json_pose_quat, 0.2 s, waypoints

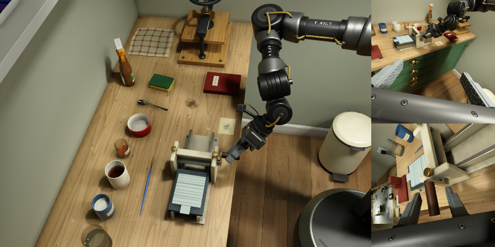R 550 -386 140, 75 -11 -66, -58 -58 -57, 46. L 445 73 331, 8 -92 -39, -100 -7 -4, 110. Camera 924 24 1068, -28 -52 -81, -83 55 -7
{"right": {"position": [0.550, -0.386, 0.140], "rotation": [0.144, -0.800, 0.435, -0.388], "gripper": 0.046}, "left": {"position": [0.445, 0.073, 0.331], "rotation": [0.365, 0.603, -0.575, 0.414], "gripper": 0.110}}

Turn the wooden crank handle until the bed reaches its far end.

{"right": {"position": [0.550, -0.385, 0.140], "rotation": [0.145, -0.800, 0.434, -0.388], "gripper": 0.042}}
